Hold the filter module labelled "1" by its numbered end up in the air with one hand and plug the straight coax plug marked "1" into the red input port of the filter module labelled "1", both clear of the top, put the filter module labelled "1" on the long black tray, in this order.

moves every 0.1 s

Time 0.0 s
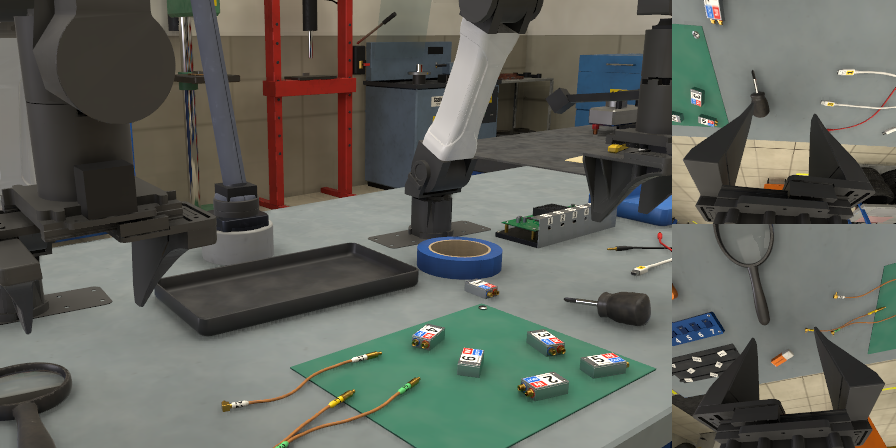C515 R454549367500600502585499553075 L578550445498600500584501554075

hold
R504502499500503500500 L499500499499499499500
R512504498499508499491 L497499498498498499496
R520506499498514499500 L494499498498498498500
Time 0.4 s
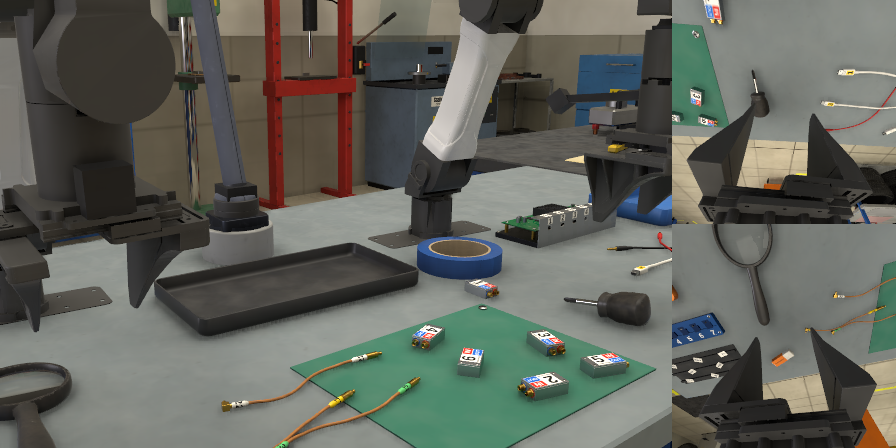C515 R454549367500600502586499551066 L578551445499600500584501554071

R527508501498520499493 L490500499498497498494
R535509503499524499500 L484499501498497497500
R539509506499527499492 L479497502497497497494
R541508507499529499500 L473497503497496496500
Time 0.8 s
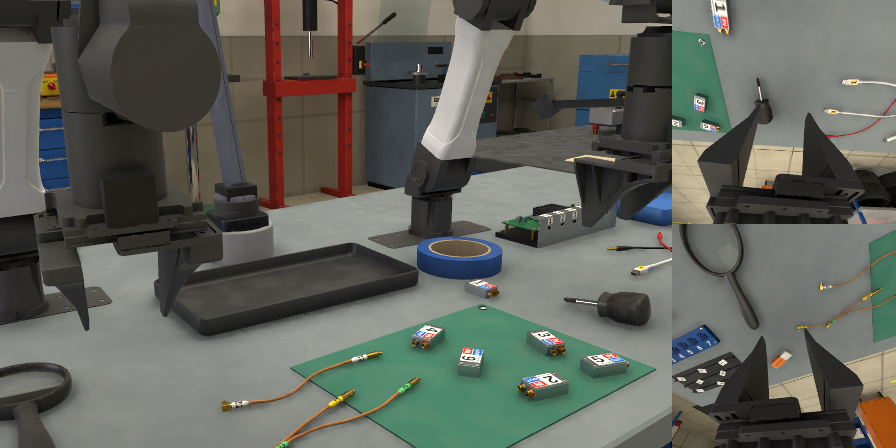C515 R461550368501600502593499537051 L574552446498600501583501555059

R540508508498531499492 L469498504497496497493
R540508509498532500500 L465500503497495497500
R540510509498533500492 L463501502497495497495
R540511508498533500500 L463503501497495497500
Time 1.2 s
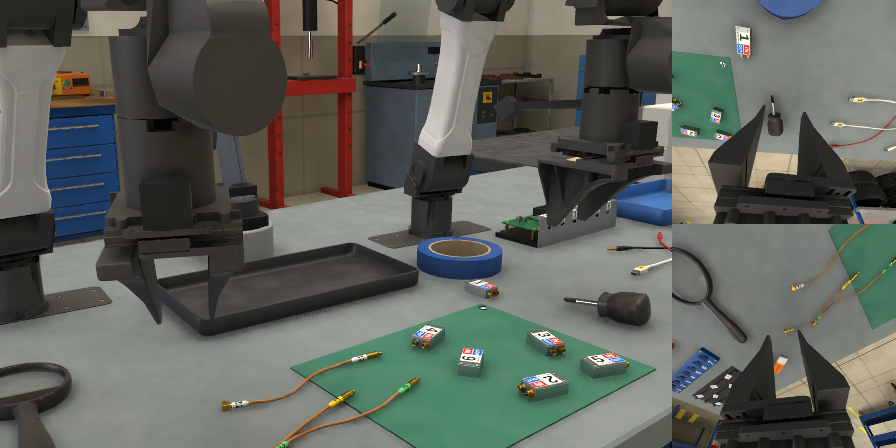C515 R472552373501600501600499509035 L562553448499600500582501557047

R540510508498534500493 L465503501497495497496
R540510507498534500500 L468505502497494497500
R541510507498534500497 L471507504
R540514508498533501500 L472509504
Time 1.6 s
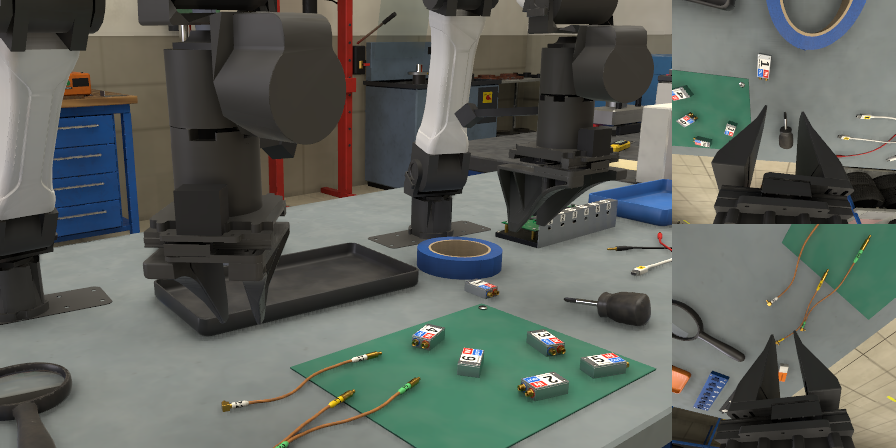C515 R482554377501600500598499482025 L552555450500600500581500558043

R537521511499533502500 L473511503497495498500
R535526512499533502500 L475512501
R535528512500533502500 L477513501497496498500
R532531512500531503500 L481512501
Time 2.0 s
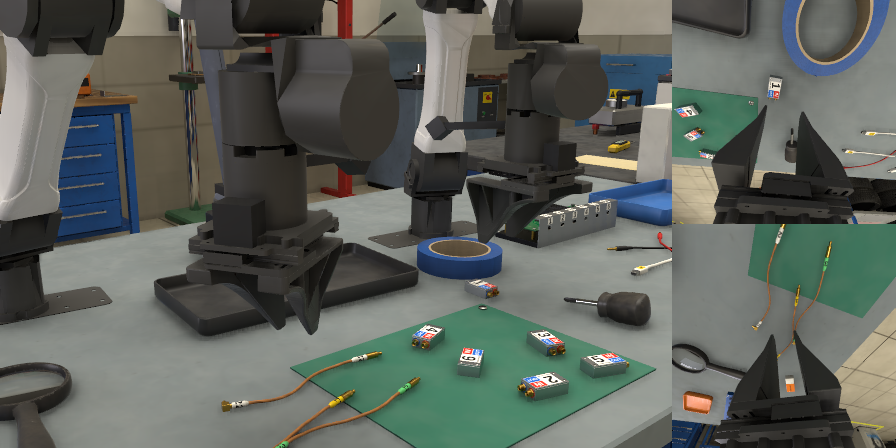C515 R492558381501600500590499457025 L544559452500600501580500560043

R529531511500528503500 L484510501
R524528509500523503500 L488507500497498498500
R517523507500518503500 L492505499497498498500
R511517503 L495502498
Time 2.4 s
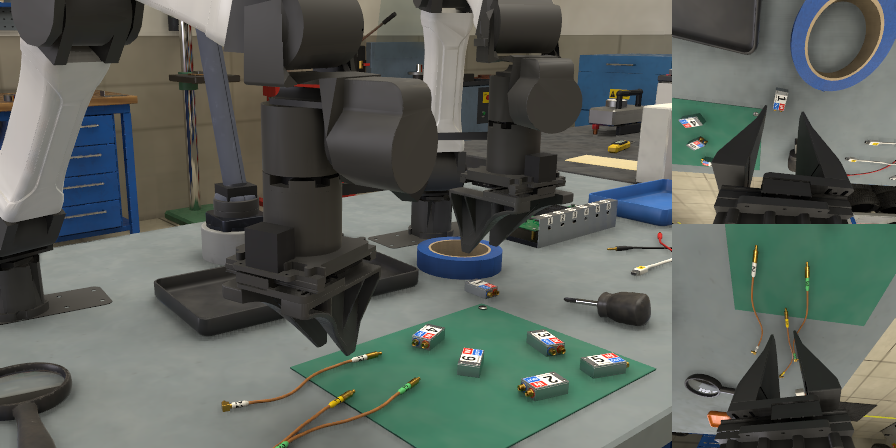C515 R499563384499600500580501440025 L540562453500600501580500561043

R506514501
hold
hold
R501510500500502502500
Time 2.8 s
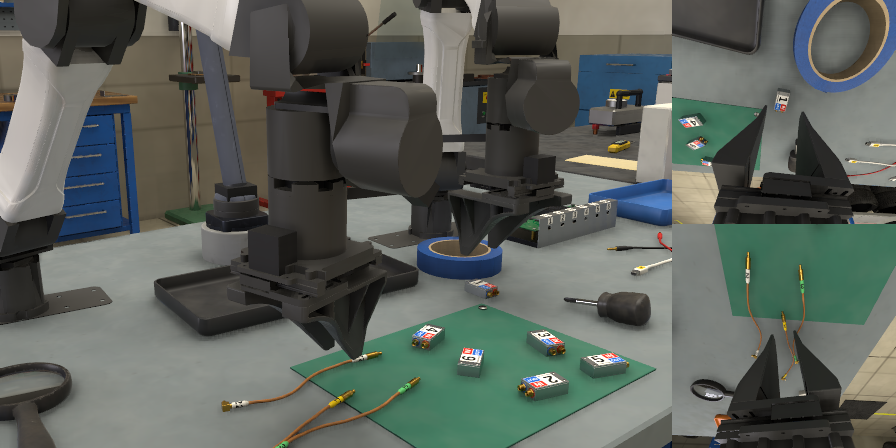C515 R500564384500600500577500437025 L540563453500600500579500561043

hold
hold
R500510501
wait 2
R502507496498503499500 L498506498500501500500
R504506492497504496500 L496514497501502502500
R502512492497505496500 L496522497502503502500
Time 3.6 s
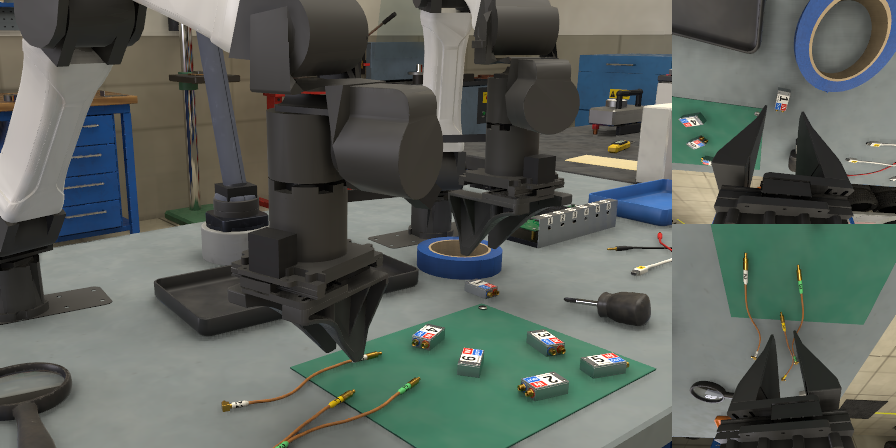C515 R500565384500600500577500436025 L540563452500600500579500561043

R500517494498506497500 L496530498504503503500
R499524497499505498500 L495534500505503503500
R499530498500505500500 L495532500
R500528498501504500500 L496527500502502502500
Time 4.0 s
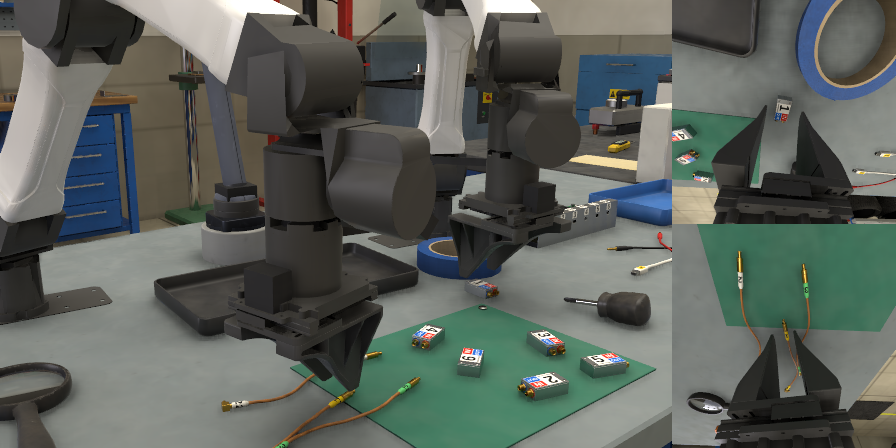C515 R499572384500600500575501433025 L540570452499600504580499560043

R501525497 L496521501501502502500
R500522497 L496516501501502502500
R498521499501502501500 L497513501
hold
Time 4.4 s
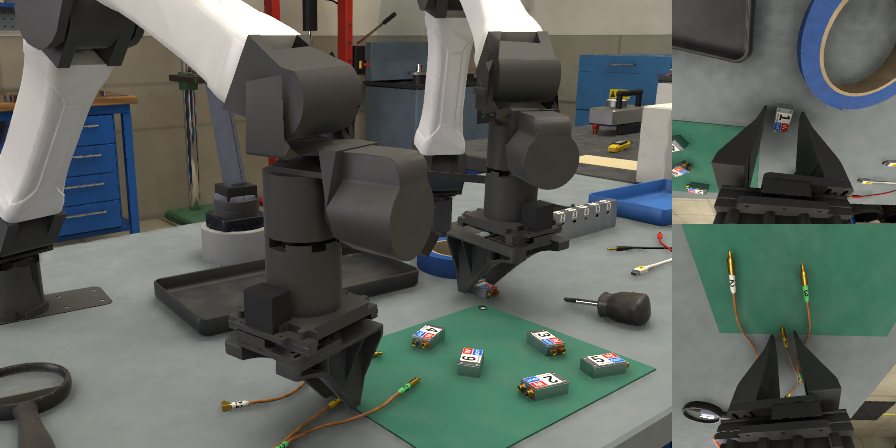C515 R499575384501600500574500433025 L539574452498600505580499560043

R497517500501502502500 L497508502
hold
hold
hold
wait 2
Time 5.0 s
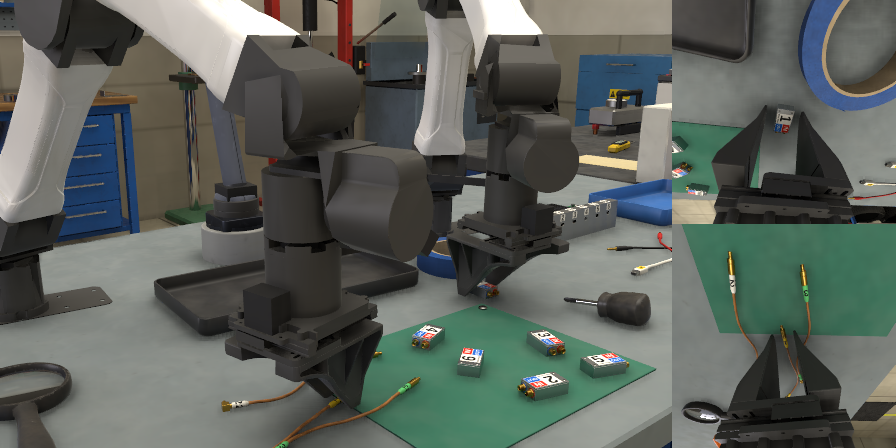C515 R499575384501600500574500433025 L539575452498600504580499560043

R497518498500502502493 L497505503502501501460
R496519497500502503489 L497505503502501501460
R493519498 L497505503502501501464
R493520498500502504495
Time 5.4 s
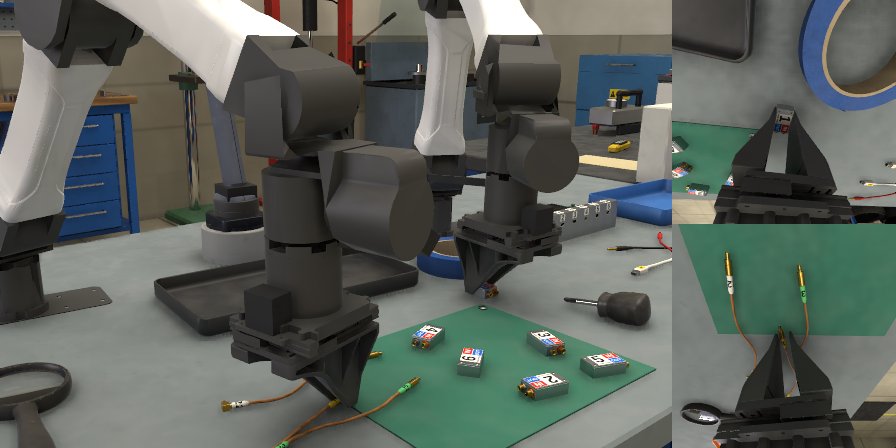C515 R500575384500600500574500433009 L539575452498600505580499560019

R492521498501502505500
R492521499501501505491
R492522499
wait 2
R493503499500500503500 L497496502501501501500
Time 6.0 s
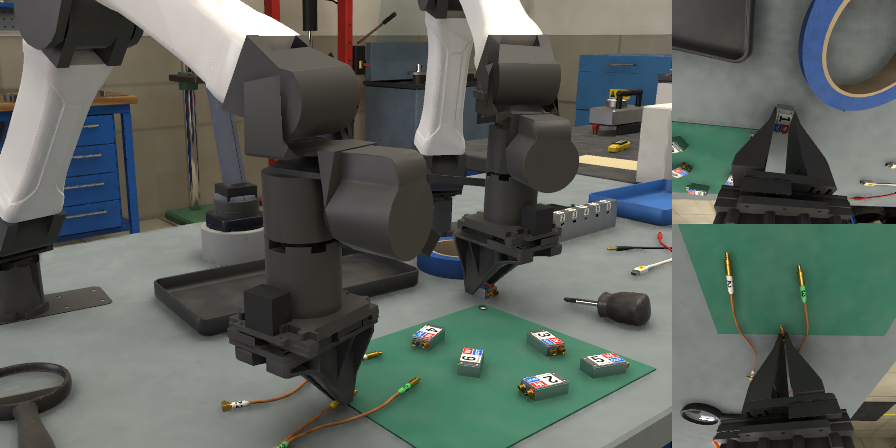C515 R500575383500600500574500433005 L539575452498600505580499560019

R495486499500498500500 L496488502
R497472501500496498500 L496481503
R499460503500494495500 L496474502
R503446504498491490500 L494467498499502502500
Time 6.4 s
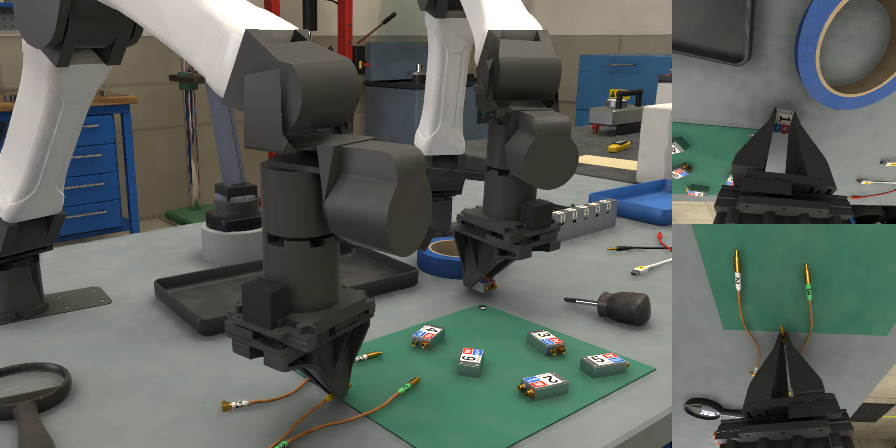C515 R499573384500600501575501434005 L539573453498600507580498560019

R507436505497488485500 L492462496497503504500
R509437506495485482500 L487459493496504506500
R510444507495482480500 L482459491496505508500
R510451508495480479500 L477461488497506510500
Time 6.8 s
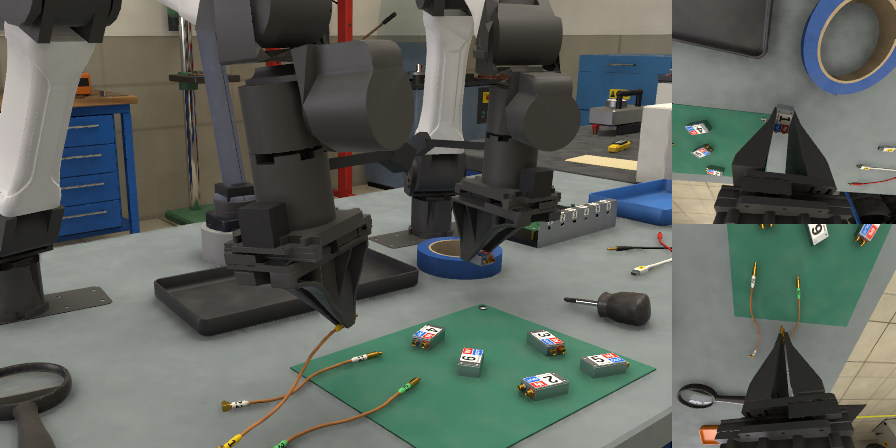C515 R501556386515599497582486444005 L537563451494600504581502558019

R511456507495479478500 L473464485498507512500
R510461506494478478500 L471464482497508513500
R510464506493477478500 L471465480497509514500
R511469506493477477500 L470469479497510515500
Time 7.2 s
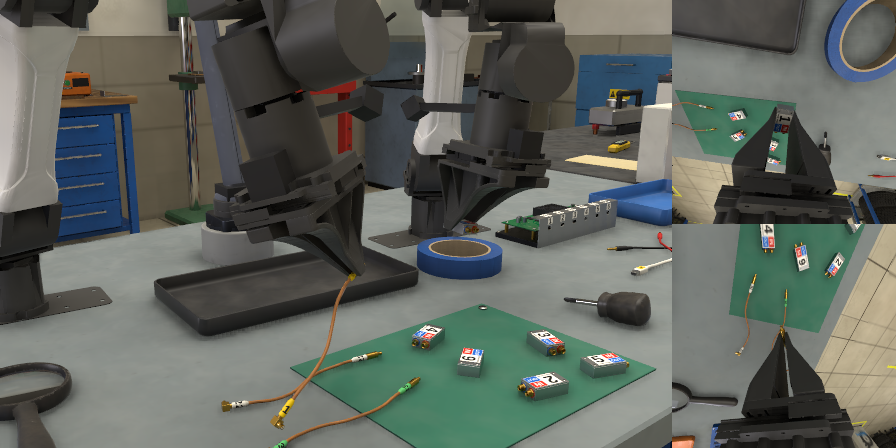C515 R503548387531595497586471458005 L531553444486599498584512553019

R511474508493477477500 L469473478496510516500
R510479509493477477500 L465477476495511517500
R509482510493477477500 L462481475494511517500
R509483510493477477500 L459484470492512518500
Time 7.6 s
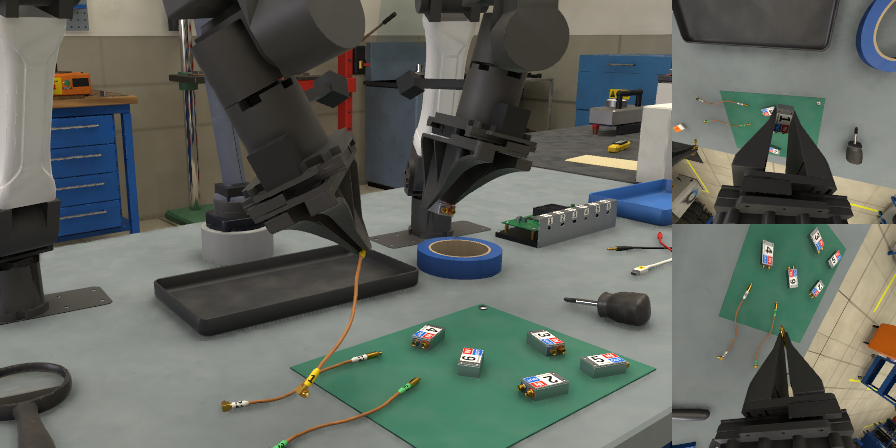C515 R505543390549587501585453478005 L522545436472596493586528543019

R509483509492477476500 L457487467490512518500
R509482509492477476500 L457488466490512518500
R508482510492477476500 L458489465489512518500
R507482511492477476500 L460490465490512518500
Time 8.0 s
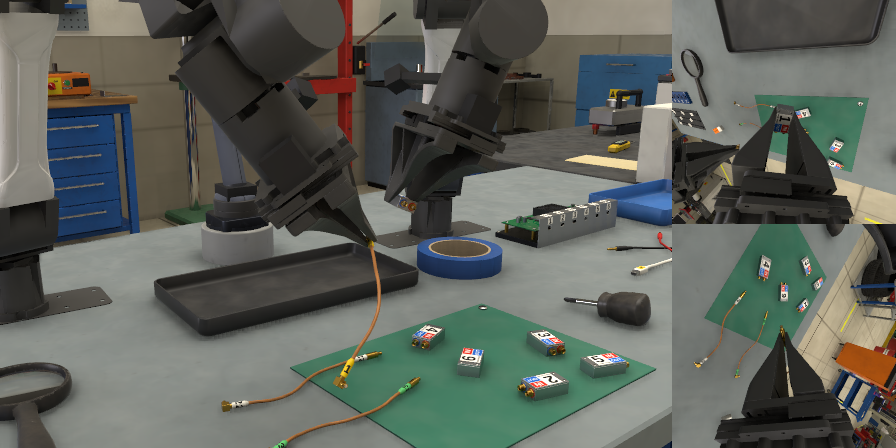C515 R506542393560579506580440494005 L513542428459591490585542533019

R506483511493479477500 L463491467490511517500
R505485514494481480500 L467493471492510515500
R505486517495484483500 L472494477493509513500
R502487519 L478495482494507510500
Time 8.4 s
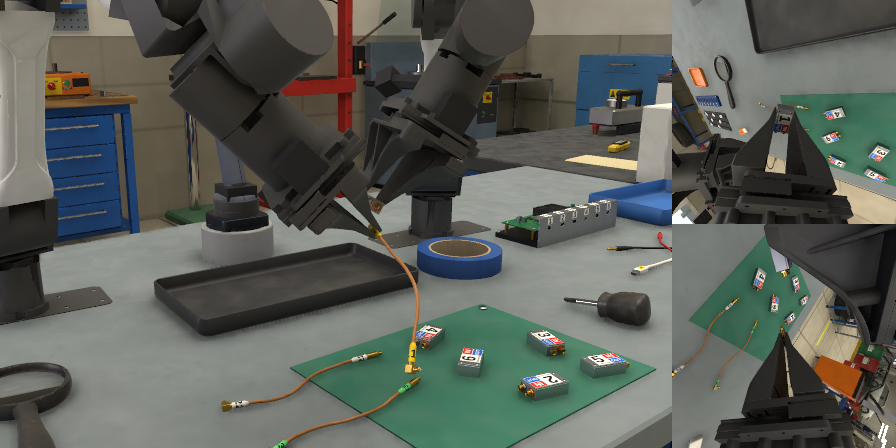C515 R507541397571569515569428510005 L503540420446583487581555521019

R500488520497492490500 L484497486495506508500
R499489518498496493500
R500491516498497495500
hold
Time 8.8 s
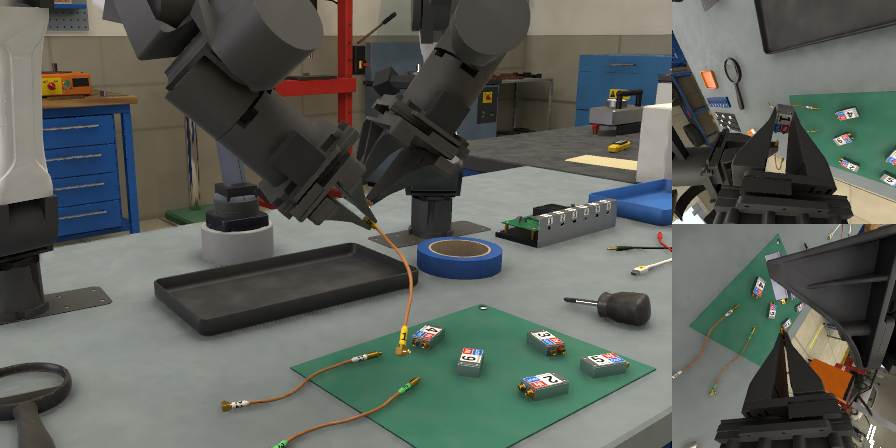C515 R507540401573567517565425513005 L501539418443581487579559518019

R501493507
hold
hold
hold
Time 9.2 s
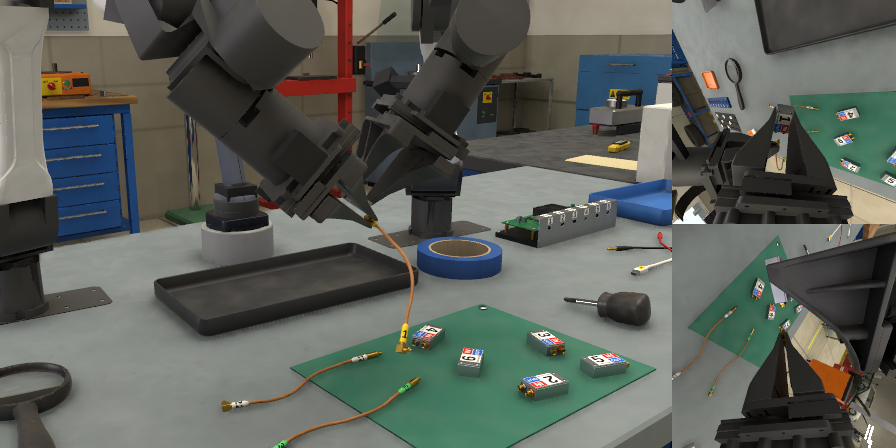C515 R507540401573566517565425514005 L501539418442581487579559518019

hold
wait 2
R502494503498502497500
R503493504497504497500
R503492508496506498500
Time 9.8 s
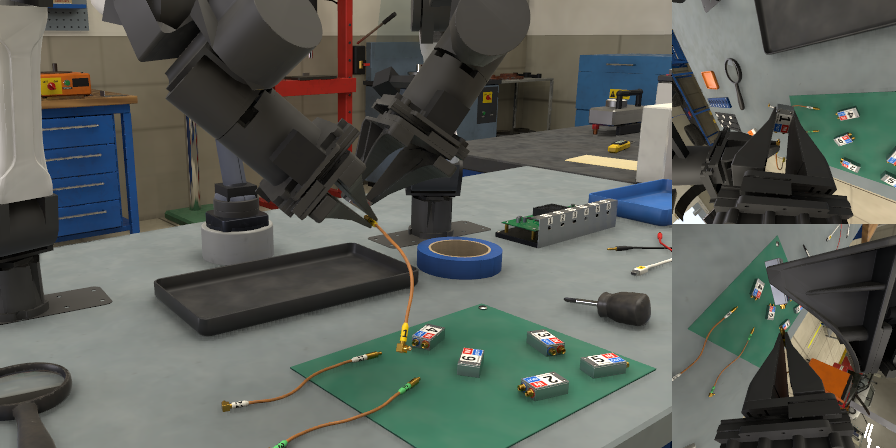C515 R507540402574566516565425513005 L501539418442581487579559518019

R503490511495506498500
R503490512495506498500
R502492511
hold
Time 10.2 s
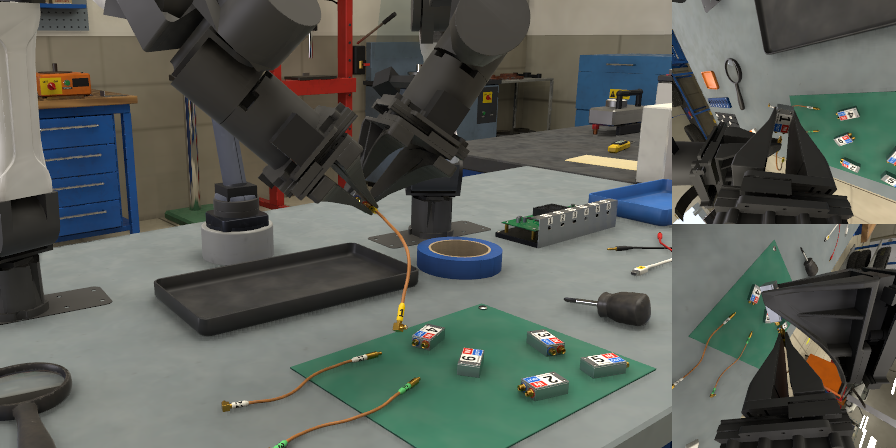C515 R507538406574566512564425514005 L501539418442581487579559518019

R501497503
R501497500
R501497500
hold
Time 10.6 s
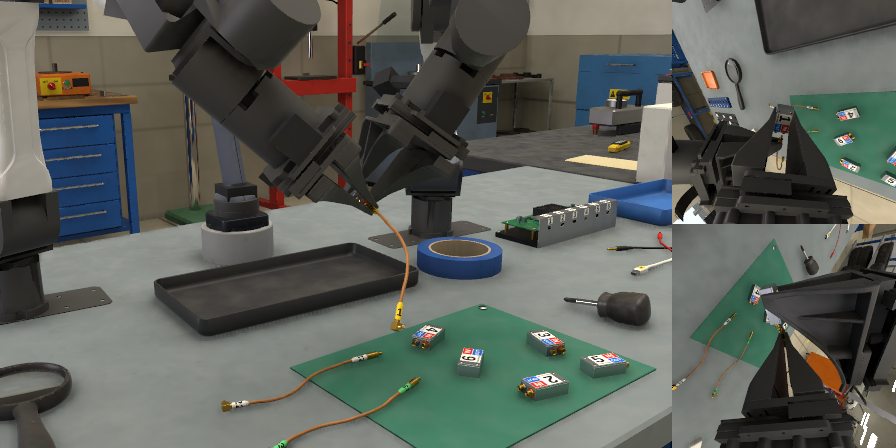C515 R507538406574566510565425513005 L501539418442581487579559518019

hold
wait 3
R498499502499499499500 L497500494499499501500
R496501503499496500500 L499499493500497500500
L499499492
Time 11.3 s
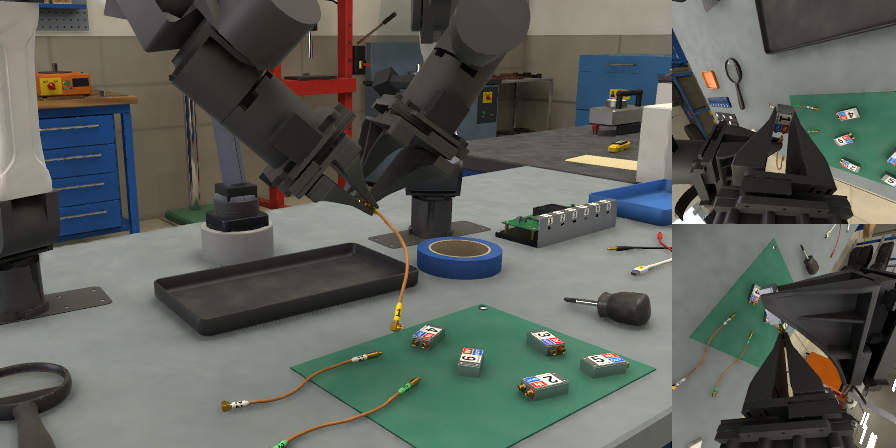C515 R507538406574566510565425513005 L501539418442581486579559518019

R496501504 L499500491499497500500
L500500490498498500500
R497500505500497500500 L500501490497498500500
L500501489
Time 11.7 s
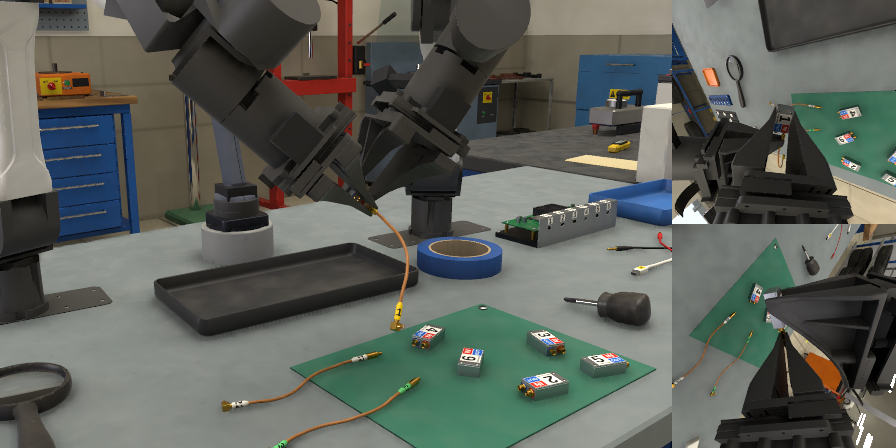C515 R507538406574566510565425515005 L501538417442580485578560519019

L500501489496499500500
hold
R497500504
hold
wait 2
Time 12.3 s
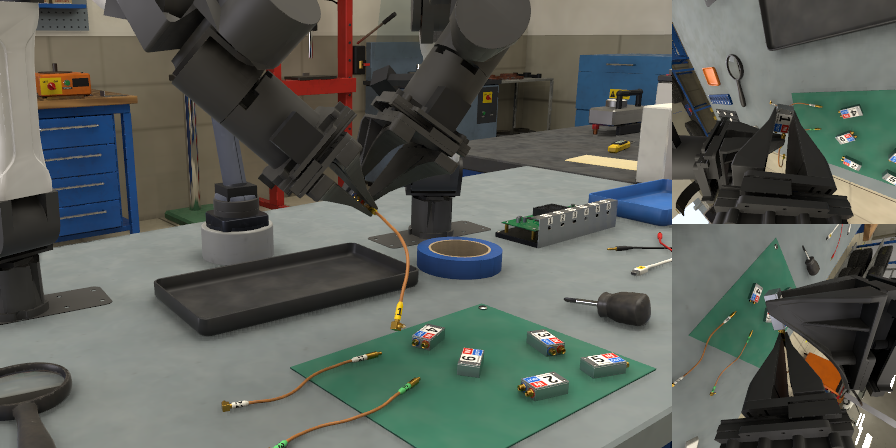C515 R507538406574566510565425516005 L501538417442580484578560519019

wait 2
R499499503502500500500 L500502495499500499500
R501498501503502500500 L500502499501500499500
R501497501503503500500 L500503500
R501497501504503500500 L501503500501500498500
R501497501
hold
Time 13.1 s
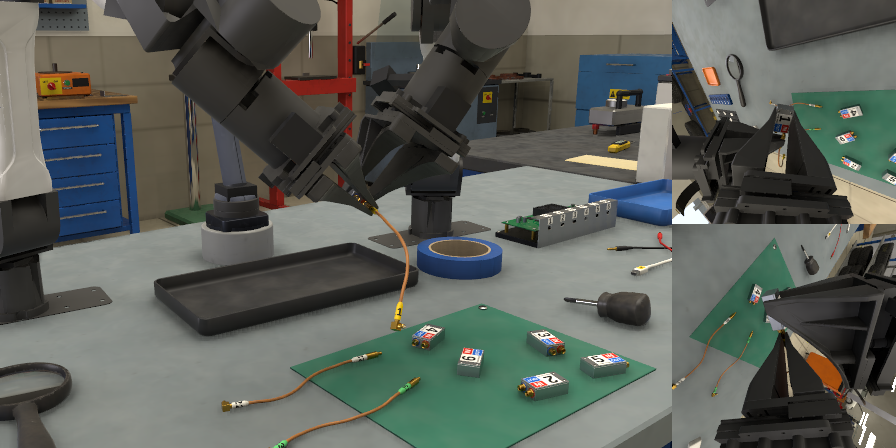C515 R507538406574566510565425513005 L501538417443580485578559519019

hold
R500498502502501500500
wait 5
R500499501500499500500 L500502495499500499500
R500499501499498500500 L500501493497500499500
L500501492
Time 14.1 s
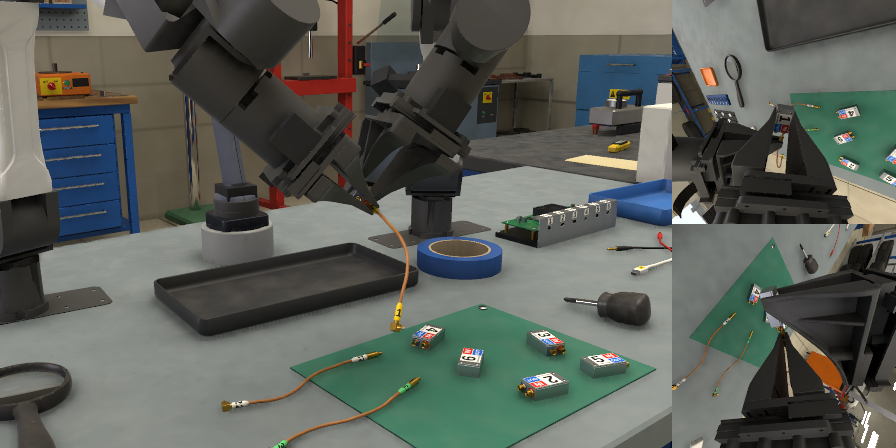C515 R507538406574566510565425512005 L501539417443581485579559519019

R500499502 L500501491496500499500
R500499503 L500502491
R499500504500498500500 L501502490496499499500
R499500507501497500500 L502502488495499499500
R498500509 L503502487494499499500
hold
hold
R498500509
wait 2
R497501515504495501500 L504501483492499498500
R496501522506493501500 L506501478490498497500
R494502530508490502500 L510501471487497496500
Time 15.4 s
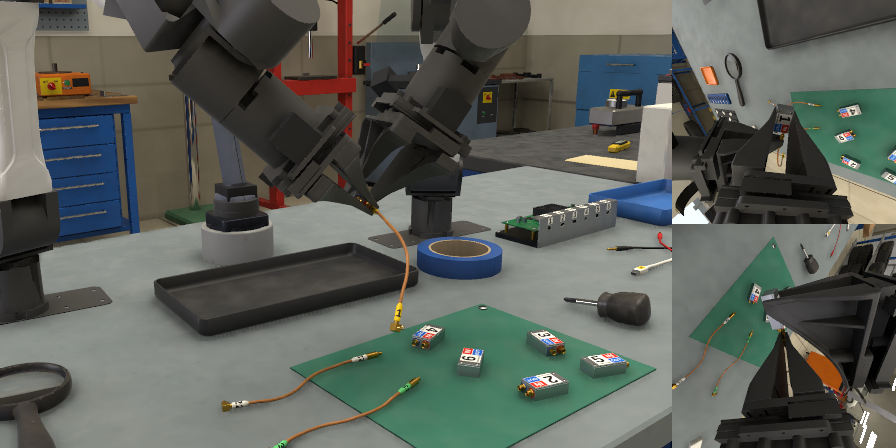C515 R507538406574566510565425513005 L502539416444581484579559519019

R491503539511488503500 L513500464484497496500
R489503547514486504500 L517499458481496495500
R487503555517484504500 L520497452479495494500
R485504561519482505500 L524495446476494493500
R483504565521481506500 L526494442474494493500
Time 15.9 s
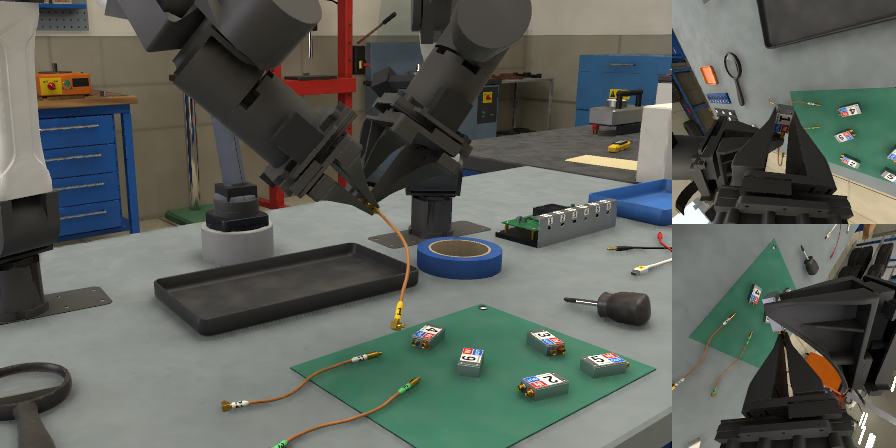C515 R507538407574566511565425514005 L503539416444581483579558519019

R482504565521481506500 L526494442
L525493442474494493500
hold
hold
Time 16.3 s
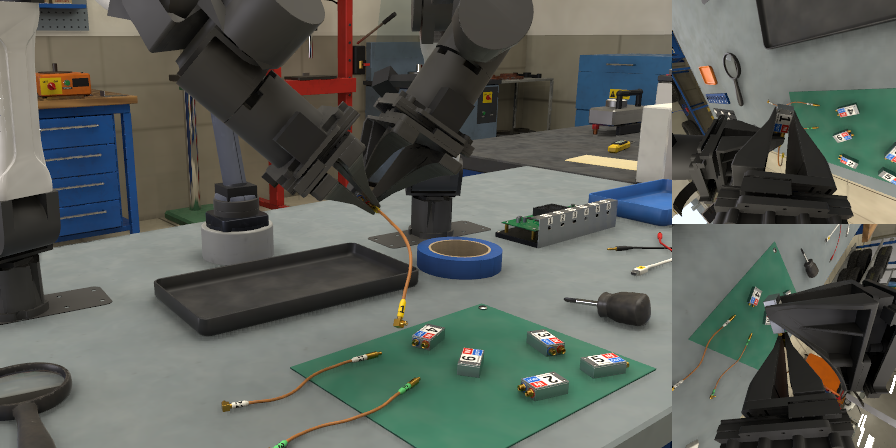C515 R508538408574566512564425515005 L503539416444581483579558520019

hold
R484503548517486505500 L518496450478496494500
R488503536513490504500 L513498460482497496500
R491502524510494503500 L507500470487498497500
R494501513506497502500 L501502480491500499500
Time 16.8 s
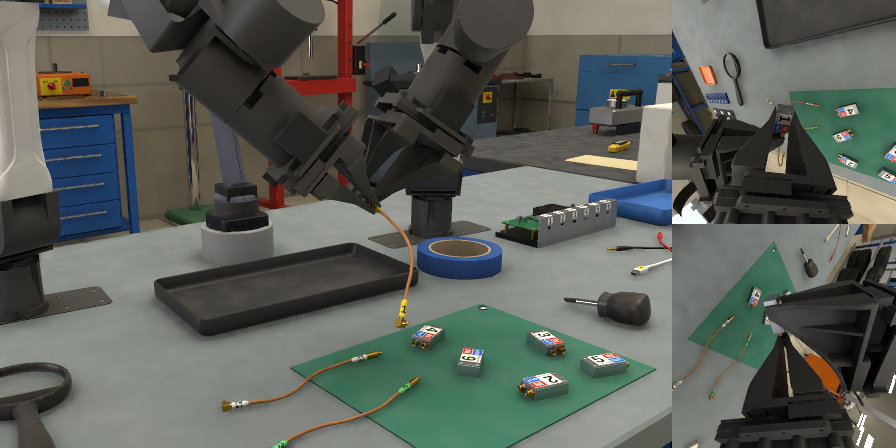C515 R508538408574566511564425515005 L503539416444581484579558520019

R496499501502501501500 L497503491496501500500
R499497491499504500500 L494503500500502501500
R499497489498505500500 L493503502501502501500
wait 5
R500498498500502500511 L497503498500500501500
R499499502500500500500 L498503497499500500500
R499499503 L498503496
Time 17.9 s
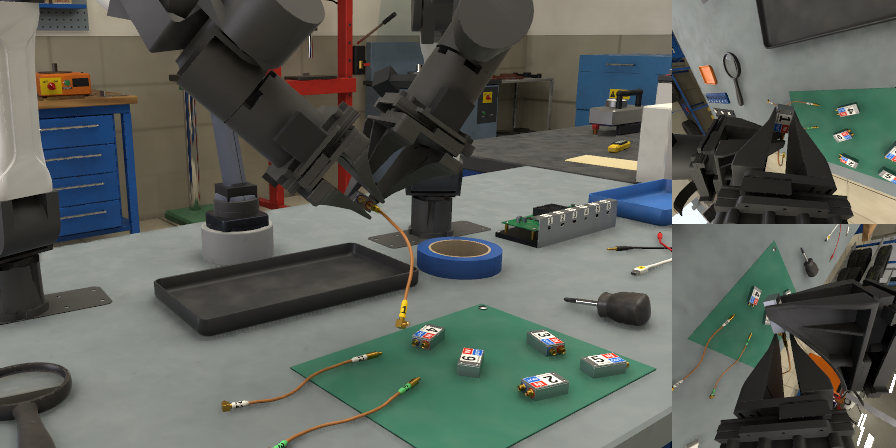C515 R508538406574566510565425514016 L502539417444581484579558519019

hold
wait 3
R495492501500499499500 L498503501501501500500
R491485499500498499503 L498503504502501499500
R487480491499498498500 L500502508502503498500
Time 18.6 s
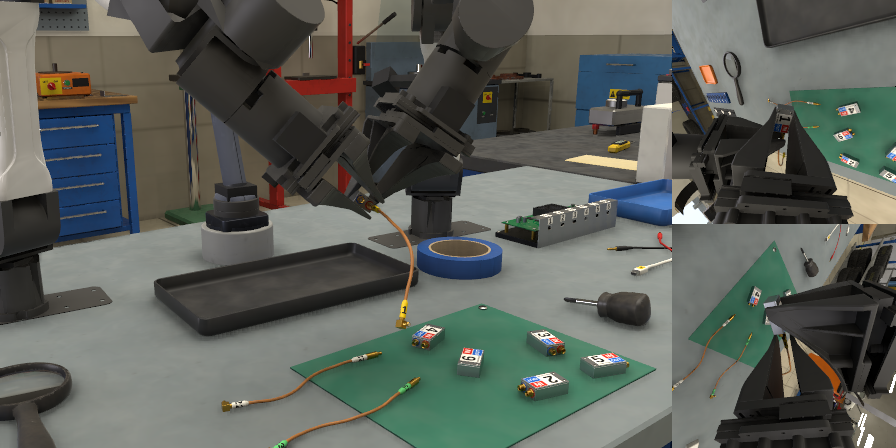C515 R507538407574566510565425514019 L502539416444581484579558519019

R482476481497499497504 L501501513501505496500
R479474466494501496500 L500501520500510493500
R476478456492504496506 L499502527499514490500
R478487450492505497500 L497502534498519488500
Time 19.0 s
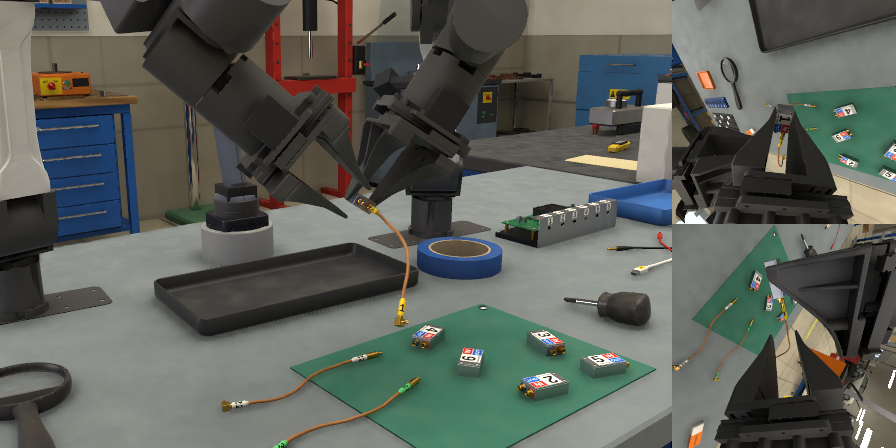C515 R502534398575566506565425514029 L502540419446583487582556515019

R481495449492505498500 L496500540496523486500
R486498458494504498500 L496497542495525485500
R491500469495502498500 L497496542494526485500
R495502483 L498497541494526485500
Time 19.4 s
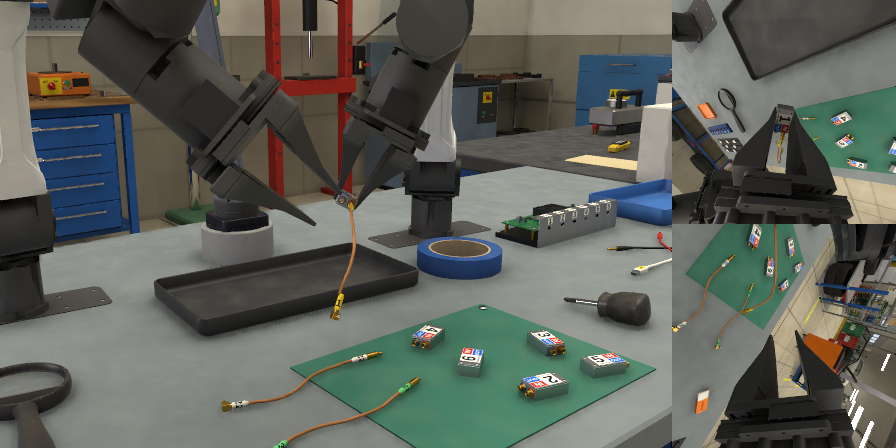C515 R497533385576565496565425514029 L500541428453588495588547499019

L500500541494526484500
L501501540494526484500
R502498497 L501501540494526484500
L501500539494526484500
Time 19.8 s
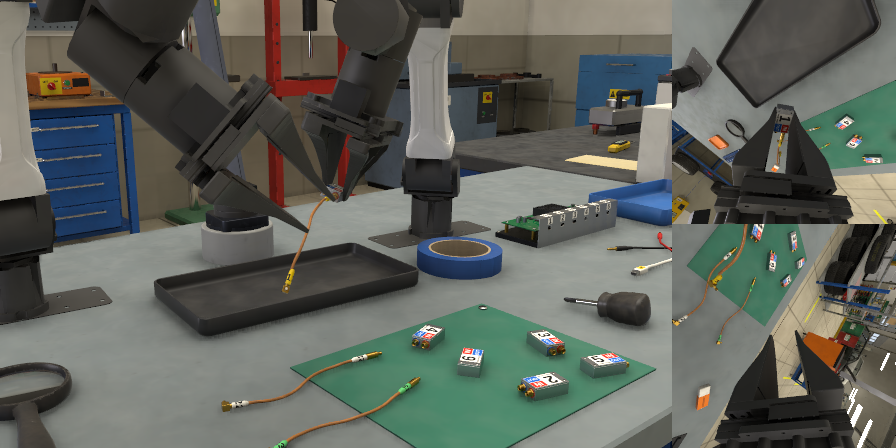C515 R495534383576565495565426515029 L497542440465594502590534473019

R502498497500499499500 L501499537494526484500
L500500534493526485500
L500502530491526486500
L500509522489524488500
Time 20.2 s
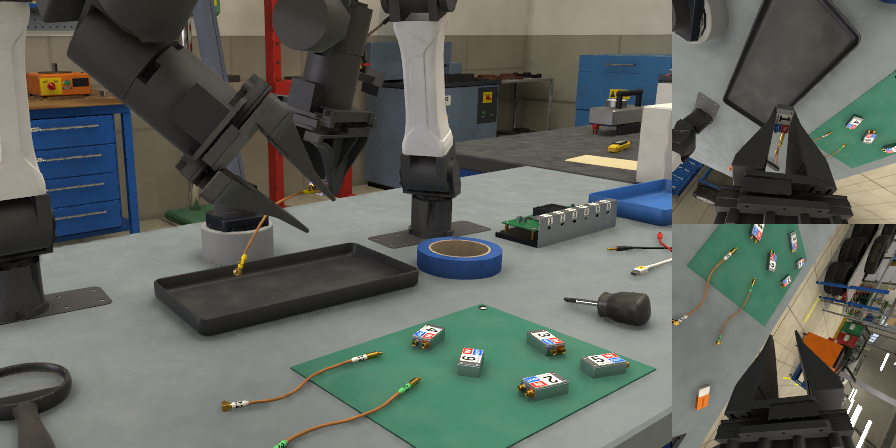C515 R495534383576565495565425515029 L495543451478598504584521449019

L500518514487522490500
L504529507487520491500
L507539505488518492500
L510546505491516492500
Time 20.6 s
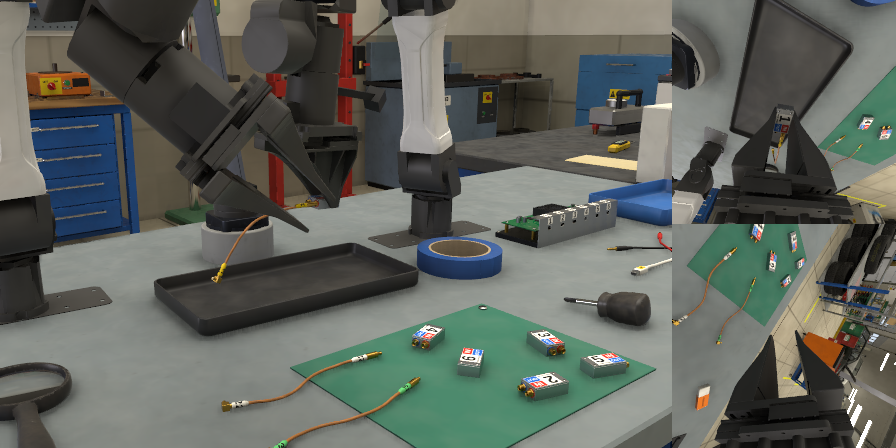C515 R495534383576565495565425515029 L496551458489599502573510433019

L511549506492515492500
L511551506495514493500
L510550505497512493500
L508542502497509495500
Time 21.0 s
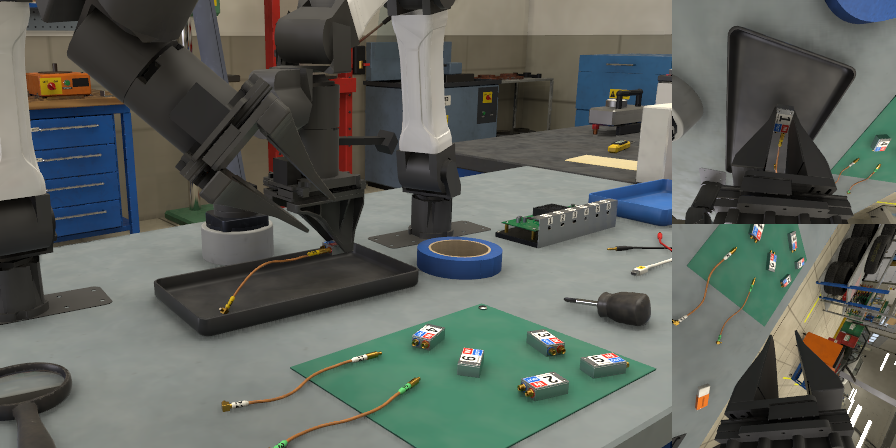C515 R495534383576565495565425515029 L500564463497600503566504425019

L506534499498507497500
L504528497
L503521497498503499500
L503516497499502499500
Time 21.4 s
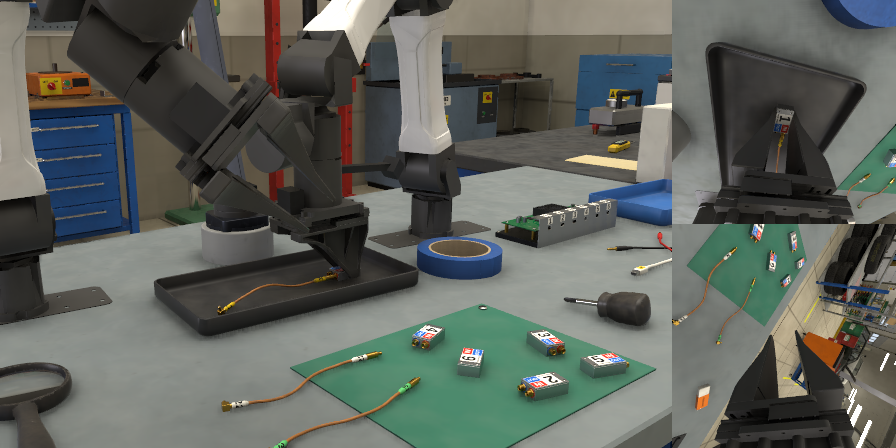C515 R495534383576565495565425515029 L502574464500600503562502421019

L503514498
hold
hold
L502508500500501499514
L501502501500500500519
